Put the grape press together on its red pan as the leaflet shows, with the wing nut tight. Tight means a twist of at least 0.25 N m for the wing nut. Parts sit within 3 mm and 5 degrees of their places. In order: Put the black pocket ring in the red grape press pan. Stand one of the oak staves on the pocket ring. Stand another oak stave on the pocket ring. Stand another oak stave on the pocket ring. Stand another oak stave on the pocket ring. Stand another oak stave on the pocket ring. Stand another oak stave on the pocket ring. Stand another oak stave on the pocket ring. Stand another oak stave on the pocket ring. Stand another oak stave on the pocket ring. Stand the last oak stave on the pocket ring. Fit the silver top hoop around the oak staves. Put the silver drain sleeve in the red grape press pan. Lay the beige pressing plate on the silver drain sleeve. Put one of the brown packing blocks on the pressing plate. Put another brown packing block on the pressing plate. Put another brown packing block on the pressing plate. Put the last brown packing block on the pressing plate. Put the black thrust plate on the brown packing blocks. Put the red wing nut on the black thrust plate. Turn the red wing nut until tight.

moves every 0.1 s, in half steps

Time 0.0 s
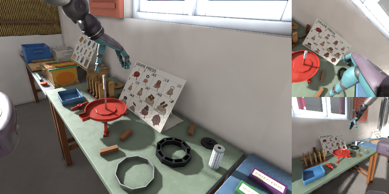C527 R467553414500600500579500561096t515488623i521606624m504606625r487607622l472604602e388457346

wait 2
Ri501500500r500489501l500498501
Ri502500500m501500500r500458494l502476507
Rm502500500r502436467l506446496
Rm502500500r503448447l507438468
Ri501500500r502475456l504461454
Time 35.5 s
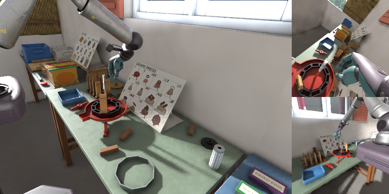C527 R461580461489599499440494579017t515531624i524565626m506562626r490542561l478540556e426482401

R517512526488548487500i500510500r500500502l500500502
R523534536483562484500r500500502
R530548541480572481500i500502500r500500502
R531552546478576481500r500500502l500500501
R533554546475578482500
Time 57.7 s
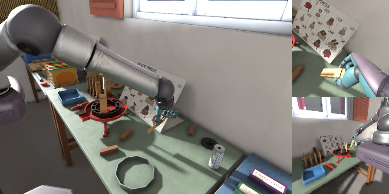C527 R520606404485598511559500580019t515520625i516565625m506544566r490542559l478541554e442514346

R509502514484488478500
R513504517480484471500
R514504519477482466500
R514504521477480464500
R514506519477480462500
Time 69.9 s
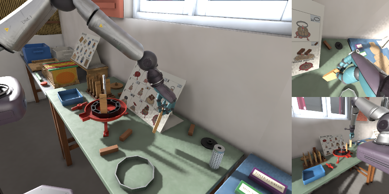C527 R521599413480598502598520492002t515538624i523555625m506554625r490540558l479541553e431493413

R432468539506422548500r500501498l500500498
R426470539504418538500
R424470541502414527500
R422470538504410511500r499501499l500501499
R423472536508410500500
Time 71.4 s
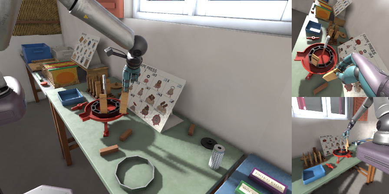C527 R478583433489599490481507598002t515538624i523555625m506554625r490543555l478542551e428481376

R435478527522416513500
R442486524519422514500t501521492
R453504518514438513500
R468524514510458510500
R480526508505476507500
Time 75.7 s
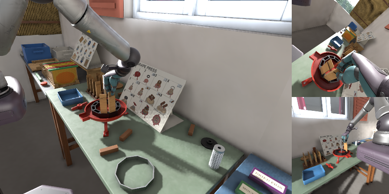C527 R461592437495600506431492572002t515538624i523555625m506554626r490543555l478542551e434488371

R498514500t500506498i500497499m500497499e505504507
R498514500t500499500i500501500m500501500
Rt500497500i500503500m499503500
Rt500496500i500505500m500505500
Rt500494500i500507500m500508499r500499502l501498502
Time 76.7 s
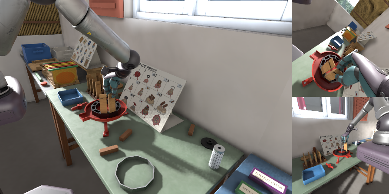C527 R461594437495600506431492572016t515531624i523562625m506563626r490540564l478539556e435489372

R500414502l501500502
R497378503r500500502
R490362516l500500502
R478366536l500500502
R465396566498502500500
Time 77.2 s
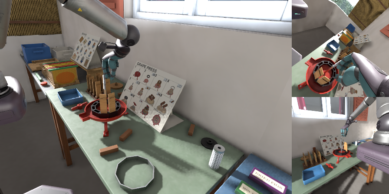C527 R459570441495600506431492572016t515531624i523562625m506563626r490540566l478539559e425479372

R450444598
R439494620498504500500
R433536631
R430562632500504500500
R430574632500504500500
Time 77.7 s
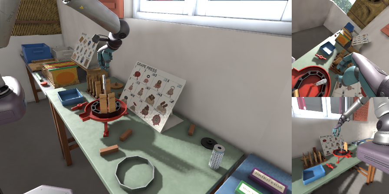C527 R447571465496600505432494573016t515531624i523562625m506563626r490540566l479539559e424478383

R430580632498506500500
R432582633
R432582633500504498500
R432582633500504498500
R433582631500504498500
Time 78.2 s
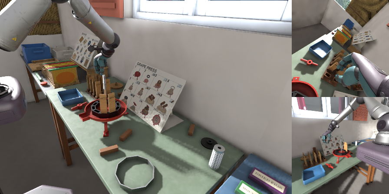C527 R434588492496600503434495575016t515531624i523562625m506563626r490540566l479539559e431487401

R436580627500504498500e500560613
R444578609500504498500
R461576577
R476564544
R490542518
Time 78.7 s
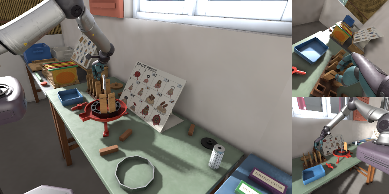C527 R425603510496600503436495576016t515531624i523562625m506563626r490540566l479539559e431499420

hold
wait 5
R500498498
hold
hold
R500512498
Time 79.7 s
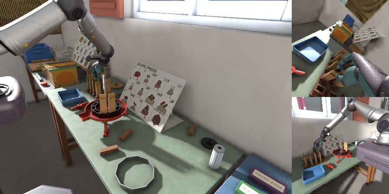C527 R425604510496600503436495576016t515531624i523562625m506563626r490540566l479539559e432501421

R498524498500502498500
R498532498
R498530498t500505500i500495500m500494500
R500520498500500500500
Ri500495500m500494499
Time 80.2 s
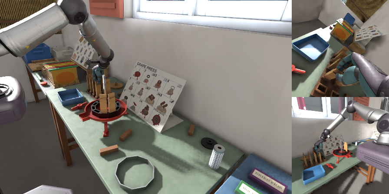C527 R425610510497600503436496577008t515535624i523558625m506557626r490540566l479539559e433504422

Rt500504500i500495500m500494499
R498500498t500504500i500495500m500494500
Rt500499500i500495500m501500500
Rt501505499i500498499m500498499
Rt502514495i499495497m499495496r500500498l500500498
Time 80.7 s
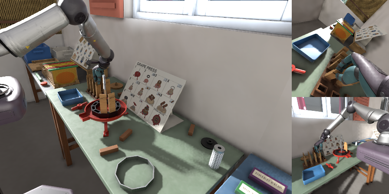C527 R425610510497600503436496577004t515535625i524554626m507555626r490540566l479539559e433504423

Rt503523491i498492496m499490495r500500497l501500497
Rt503523490i498490495m499489494
R498494498t502522491i498489496r500500497l501501497
R498470498r500500497
R501440496i497489496l500500498
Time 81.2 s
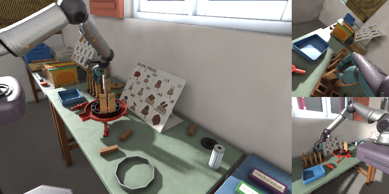C527 R425608510497600503436496577002t515538624i525554625m506554625r490540562l479540555e433504422

R509412488500496500500r500500497l500500498
R519398471498492502500
R541408443497484503500r500501497l500501498
R561426417497476505500
R580448395494470507500
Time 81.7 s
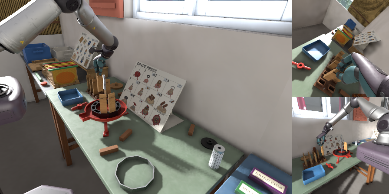C527 R432591501495600502429495571002t515538624i524554625m506554625r490541558l479541552e431494414

R589462382494466507500r500501498l500501498
R594470377492464507500
R597474374492462507500
R597476374492462507500r499501499
R597476374492462507500
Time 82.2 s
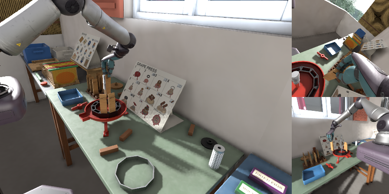C527 R451585477491600496414495551002t515538624i524554625m506554625r490542556l478542551e437496403

R595476373490462506500
R592478377490464506500
R584482387490466506500
R572490403491472504500
R552508429493478503500
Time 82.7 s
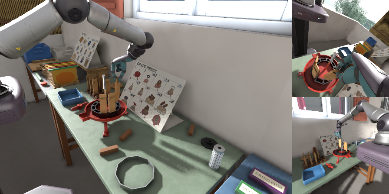C527 R468581454490599488405493530002t515538624i524554625m506554625r490542556l478542551e442501398

R534526454
R518528475498492502500
hold
R501506494498498500500
R498500498
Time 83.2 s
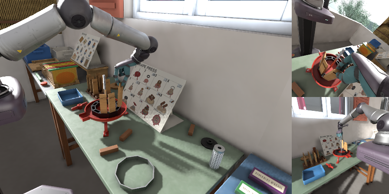C527 R471585450489598486404493526002t515538624i524554625m506554625r490542556l478542551e444505398

hold
hold
hold
R490504500
R481508502498500498500
R477512503
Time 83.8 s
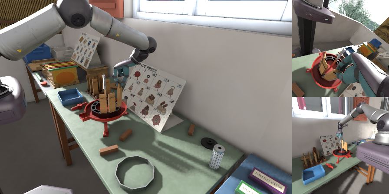C527 R470586450490598486404494526002t515538624i524554625m506554625r490542556l478542551e444505398

R479512502
R485510501498502498500
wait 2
R498500498500500500500
R498498498
hold
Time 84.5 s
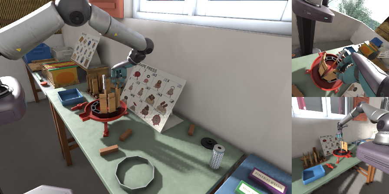C527 R468587450491598485404495527002t515538624i524554625m506554625r490542556l478542551e443503398

R498500498
R498502498
R498504498
R498506498
R498504500
R500504502
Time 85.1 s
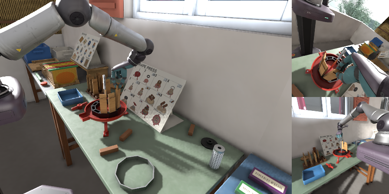C527 R468588450491598485404495527002t515538624i524554625m506554625r490542556l478542551e443504398

R499502504
R501500506
R500500502502500500500
R498498498506500499500
R496500489509500498500e495484487
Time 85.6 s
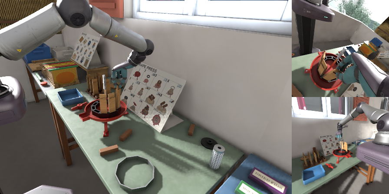C527 R468589451491599486404495527002t515538624i524554625m506554625r490542556l478542551e443504398

R495500485511500496500
R495500485511500496500
R495502487511500498500
R496502489509500498500
R496504491506500499500
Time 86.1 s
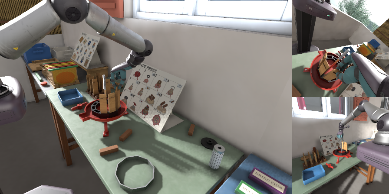C527 R467589448493600493404495526002t515538624i524554625m506554625r490542556l478542551e442501394

R496506491507500497500
R496506489507500497500
R497506487509500498500
R495506487509500498500
R497508487509500498500
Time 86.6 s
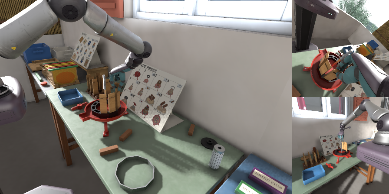C527 R467591446494600498404495526002t515538624i524554625m506554625r490542556l478542551e442499390

R498510491
R497512495i497488495r500501500
R498512500
R498512500t502512496i499493497m500494497
R498514498t500501500i500499500m500499500r500499500
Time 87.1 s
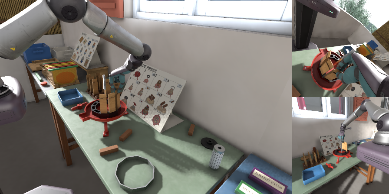C527 R466593446495600500404495526002t515537624i524554625m507554625r490543556l478542551e442500389

R498512498t500498500i500502500m500502500
Rt500497500i500504500m500504500
Rt500495500i500508500m500507500r500499502l500499501
R498500500t500495500i500507500m500506500r500500504l500499503
Rt500497500i500504500r500499504l501498506
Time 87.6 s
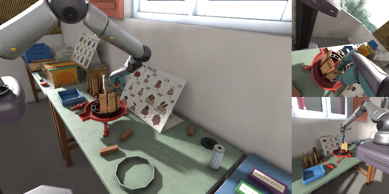C527 R466595446495600500404495526016t515531624i524562625m506562625r490541559l478541553e443501389

Rr500499506
Rl500499502
Rr500500504l500500502
Rr500500502
Rr500500502
Rl501500502
Rr500500501
hold
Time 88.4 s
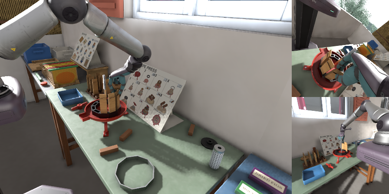C527 R466595446495600500404495526017t515531624i524562625m506562625r490540566l479539559e443501389

hold
R498472502
R499446506
R498440526500504500500
R501456553500510500500
R501484590500518500500
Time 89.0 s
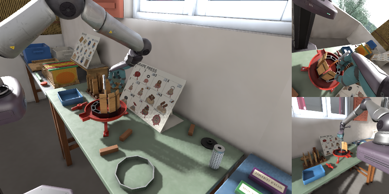C527 R467587449495600500404495528017t515531624i524562625m506562625r490540566l479539559e441498390

R502506621500524500500
R499520645500530500500
R493526656500532500500
R480528659500534498500
R464528658502534498500
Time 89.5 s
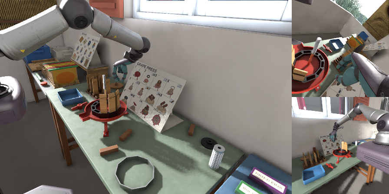C527 R466590477495600501411495546017t515531624i524562625m506562625r490540566l479539559e443507406

R443528651502536498500
R425528646502536498500
R409528636502536498500
R397528627502534498500
R396526612502532498500
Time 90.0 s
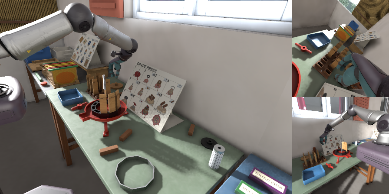C527 R452596507496600502425495566017t515531624i524562625m506562625r490540566l479539559e438510420

R403526600502528498500
R427536572502520498500
R451544547500514500500
R475538521
hold
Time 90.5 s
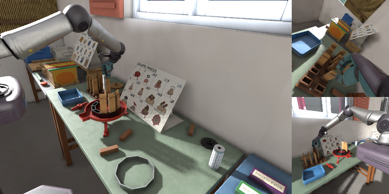C527 R438603521496600502435496576017t515531624i524562625m506562625r490540566l479539559e433512429

hold
R498500498502500498500
hold
hold
hold
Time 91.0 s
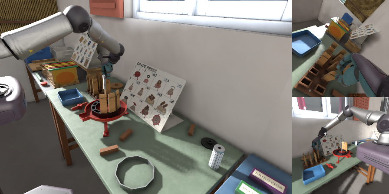C527 R438604522497600503435495576017t515531624i524562625m506562625r490540566l479539559e433512429

R502510498
R505522497500502500500
R503532497
R501530496t500505500i500495500m500495500
R499522496
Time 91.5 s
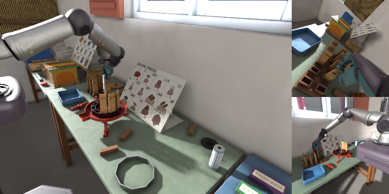C527 R438609522497600503436495576012t515533624i524560626m506560625r490540566l479539559e434515429

R500510498t500505500i500495500m500495500
Rt500505500i500494500m500495500
Rt500504500i500495500m500495500
Rt500499500i500494500m500495500
Rt500506498i499497499m500498499
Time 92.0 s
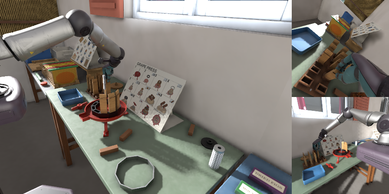C527 R438610522497600503436495576004t515535625i525554626m507554626r490540566l479539559e434516430

Rt501516494i498494497m499495496r500500497l500500498
Rt503525490i497492495m499493495
Rt503524490i497490495m499491495r500500497l501500497
R498492498t503522491i497489495m499490495r500500497
R498466498r500500497l501501498
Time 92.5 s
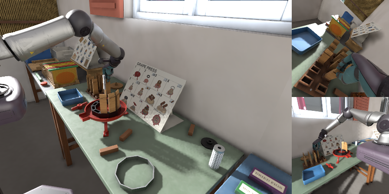C527 R438610522497600503436496576002t515538624i523555625m506555625r490540562l479539556e434516430

R503438495502504500500r500500497l500500498
R518426483502518498500r500500497l500500498
R535430469503534497500
R558446451503556497500r500501497l500501498
R577456437503572495500
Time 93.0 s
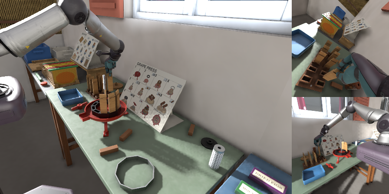C527 R445597517499600505453495588002t515538624i523555625m506555625r490540558l479540553e433504422

R588464425503582495500
R589466421504588493500r500501499l500501499
R582468415502588492500
R570468413502590492500
R557468406500590492500t502521491r499501499l500501499
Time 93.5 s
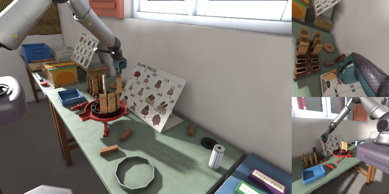C527 R462591501507600505512495599002t515538624i523555625m506555625r490542557l478541552e427487411

R544468403500588492500
R530468398498586491500
R520468398498584491500
R511468400495580493500
R505468403495576493500
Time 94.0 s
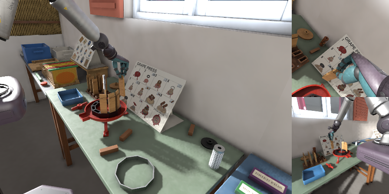C527 R467586480512599497565494576001t515538624i523555625m506555625r490542556l478542551e402473417

R500470406495572493500
R500472408495568493500e341518592
R498478416495562495500e360536588
R499498436495548495500e402542575
R499516459497532497500e442542559
